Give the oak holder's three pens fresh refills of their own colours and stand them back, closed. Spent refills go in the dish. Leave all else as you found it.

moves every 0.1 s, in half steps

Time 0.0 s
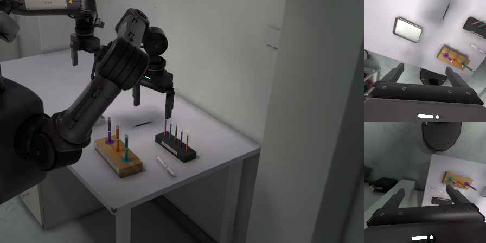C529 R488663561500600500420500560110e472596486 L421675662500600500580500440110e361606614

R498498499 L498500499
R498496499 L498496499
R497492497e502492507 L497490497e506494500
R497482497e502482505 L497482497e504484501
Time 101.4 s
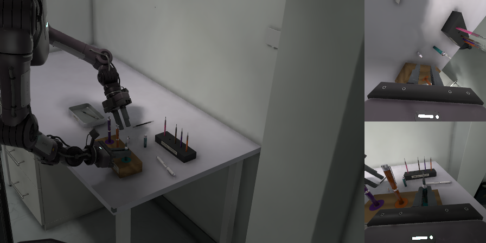C529 R467730607583521551553500415009e399661522 L459731652537575445570439464026e369644684

L509496493558552460500
L512502492559554475500
L511508493559552490500
L510510495555548506500
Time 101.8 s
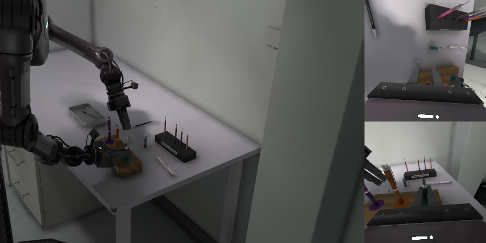C529 R467730607583521551553500415009e399661522 L461733651531589467537457418026e370642687

L505514498548544520500
L503516499543540527500
L501518503541538528500
L499514502534530523500
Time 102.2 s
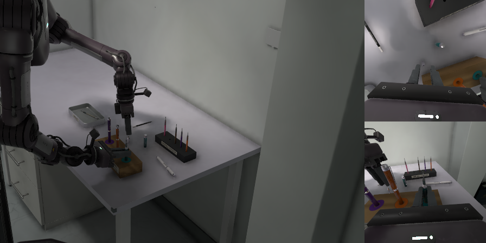C529 R467730608583521552553500415009e399661522 L463736651507599492514491401026e387645684

L497508501523520517500
L496504500513512511500
hold
L498500499
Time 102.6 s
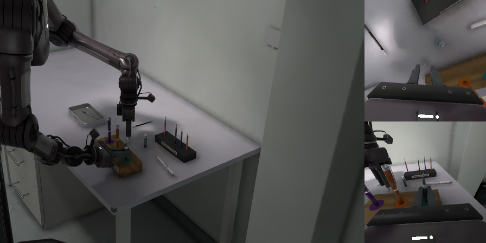C529 R467730607583521552553500415009e399661522 L462737652500600500507500400026e395646680

hold
hold
L499502497
L499506497
L499516497
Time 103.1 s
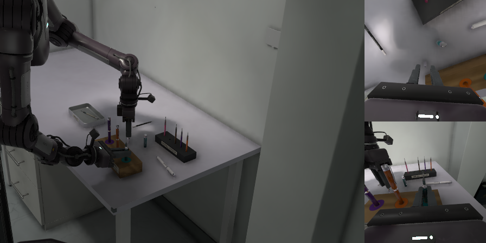C529 R467730607583521551553500415009e399661522 L462738652500600500507500400026e395646680

L499524497
L498530499
L498530499
L498526499
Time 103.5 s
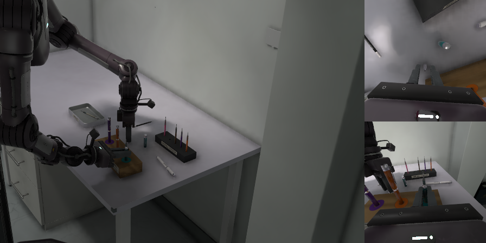C529 R467730607583521552553500415009e399661522 L462745652500600500507500400026e396647678

L499518497501498498474
L497508497
hold
L498498499
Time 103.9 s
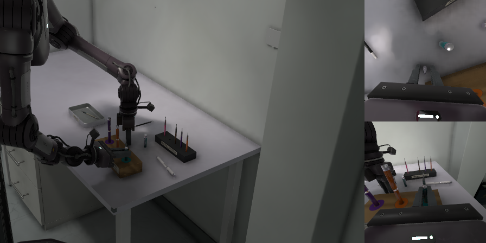C529 R467730607583521552553500415009e399661522 L462747652500600500508500400026e396648678

hold
hold
hold
hold
hold
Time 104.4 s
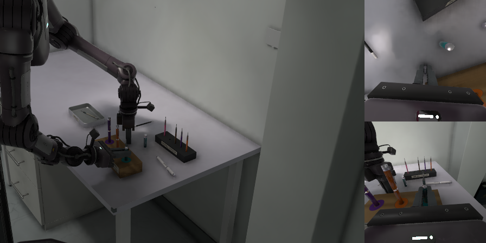C529 R467730607583521552553500415009e399661522 L462747652500600500508500400009e396648678

L499492497
L501482498501498498500
L501460498502488490500
L503436499503478482500
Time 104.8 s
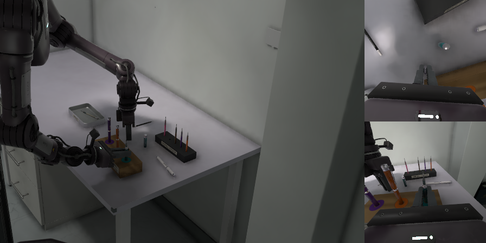C529 R467730608583521552553500415009e399661522 L463741652506600501514500401009e393647680

L506416496505466474500
L509406493506454468500e443482532
L511404487501442464500
L512408479494434464500
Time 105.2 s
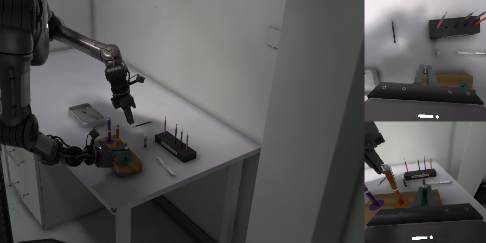C529 R467730607583521551553500415009e399661522 L465721650528596509549494413009e380644686

L511418472484430464500
L511428464472426466500
L510440457460426466500
L509452452451430467500e459488506
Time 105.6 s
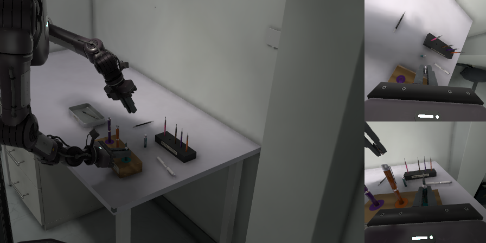C529 R467730607583521552553500415009e399661522 L467707642546588507581461457009e369643686

L508464450444434468500
L508470445438436470500
L505478440436436476500
L505484436434436484500e461528445
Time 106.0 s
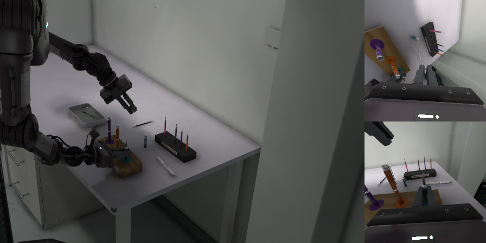C529 R467730608583521551553500415009e399661522 L469701630562578494577440523009e360644681

L502494432439438496500e474536428
L499504429446440512500e478548393
L495516434458446527500e486554356
L490524441472452541500e516548365
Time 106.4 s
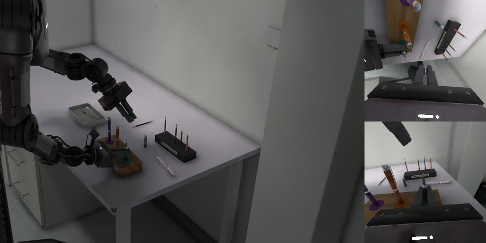C529 R467730607583521551553500415009e399661522 L469703616555583492561467572009e355654658

L487526450485460550500e559538407
L486526458494470555500
L484528468499474555500
L485528477504476553500
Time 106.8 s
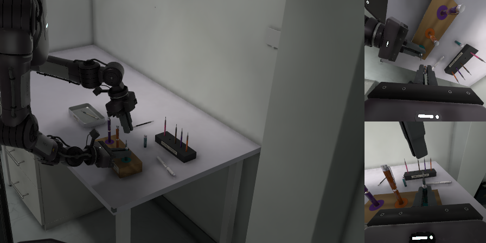C529 R467730607583521552553500415009e399661522 L466710607520598497549493587009e371660644

L486522486503480542500
L488516491504486529500
L491510495502492518500
hold
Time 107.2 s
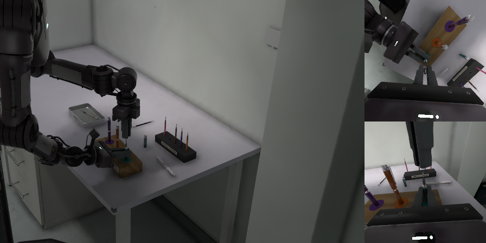C529 R467730607583521552553500415009e399661522 L464713605500600500542500591009e383661641

hold
hold
hold
hold
L497500501
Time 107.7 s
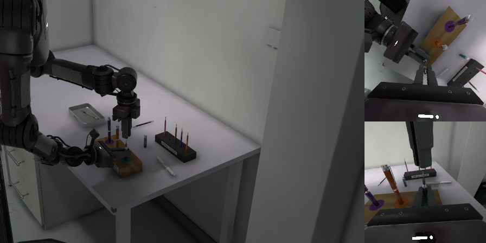C529 R467730607583521552553500415009e399661522 L464713606500600500542500591009e383661640

hold
hold
hold
L500502500
L500506500
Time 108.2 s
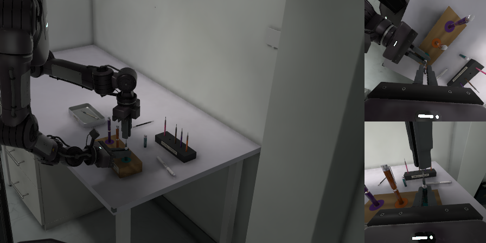C529 R467730607583521552553500415009e399661522 L464714606500600500542500591009e383661640

L500508500
L497510501
L497510501
L498508499
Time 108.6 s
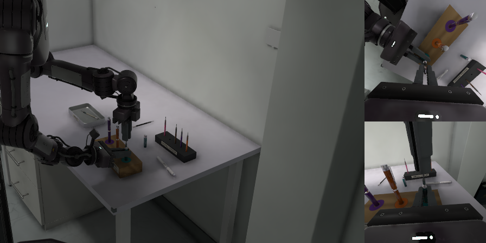C529 R467730607583521552553500415009e399661522 L464716606500600500542500591009e383661639

L500508500
L500508500
L498508499
L496510499
